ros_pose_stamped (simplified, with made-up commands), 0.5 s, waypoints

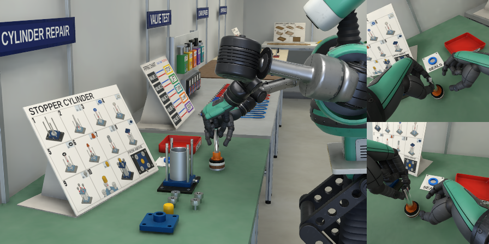R 414 -129 75, 1 61 -79, 100 -1 0, 22, tips 15 21 124, 15 72 125, 6 44 75, -10 40 66, -22 39 60. L 413 -73 121, 0 -31 -95, -100 0 0, 3, tips 16 -34 124, 16 -59 125, 7 -45 63, -10 -43 56, -22 -42 51. Base. Camera 178 1563 525, 20 -96 -22, -98 -20 0
right_pose: {position: {x: 0.4145, y: -0.1290, z: 0.0755}, orientation: {x: -0.672, y: -0.666, z: -0.230, w: 0.226}}
right_gripper: {position: 0.0221}
right_thumb: {thumb_x: 0.0153, thumb_y: 0.0209, thumb_z: 0.1244}
right_index: {index_x: 0.0153, index_y: 0.0723, index_z: 0.1255}
right_middle: {middle_x: 0.0062, middle_y: 0.0436, middle_z: 0.0745}
right_ring: {ring_x: -0.0101, ring_y: 0.0400, ring_z: 0.0663}
right_little: {little_x: -0.0216, little_y: 0.0391, little_z: 0.0600}
left_pose: {position: {x: 0.4129, y: -0.0726, z: 0.1207}, orientation: {x: 0.697, y: -0.700, z: 0.111, w: 0.110}}
left_gripper: {position: 0.0033}
left_thumb: {thumb_x: 0.0160, thumb_y: -0.0336, thumb_z: 0.1237}
left_index: {index_x: 0.0156, index_y: -0.0586, index_z: 0.1254}
left_middle: {middle_x: 0.0065, middle_y: -0.0450, middle_z: 0.0628}
left_ring: {ring_x: -0.0099, ring_y: -0.0427, ring_z: 0.0561}
left_little: {little_x: -0.0219, little_y: -0.0418, little_z: 0.0512}
base: {forward: 0.0000, left: 0.0000, turn_left: 0.000}

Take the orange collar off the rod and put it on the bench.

right_pose: {position: {x: 0.4071, y: -0.0813, z: 0.0515}, orientation: {x: -0.673, y: -0.667, z: -0.230, w: 0.223}}
right_gripper: {position: 0.0210}
right_thumb: {thumb_x: 0.0152, thumb_y: 0.0221, thumb_z: 0.1244}
right_index: {index_x: 0.0153, index_y: 0.0722, index_z: 0.1252}
right_middle: {middle_x: 0.0069, middle_y: 0.0436, middle_z: 0.0741}
right_ring: {ring_x: -0.0102, ring_y: 0.0403, ring_z: 0.0659}
right_little: {little_x: -0.0214, little_y: 0.0391, little_z: 0.0601}
left_pose: {position: {x: 0.4131, y: -0.0726, z: 0.1204}, orientation: {x: 0.697, y: -0.700, z: 0.110, w: 0.110}}
left_gripper: {position: 0.0005}
left_thumb: {thumb_x: 0.0210, thumb_y: -0.0696, thumb_z: 0.1057}
left_index: {index_x: 0.0236, index_y: -0.0236, index_z: 0.1054}
left_middle: {middle_x: 0.0065, middle_y: -0.0450, middle_z: 0.0625}
left_ring: {ring_x: -0.0105, ring_y: -0.0426, ring_z: 0.0560}
left_little: {little_x: -0.0213, little_y: -0.0411, little_z: 0.0513}
base: {forward: 0.0003, left: 0.0000, turn_left: 0.000}
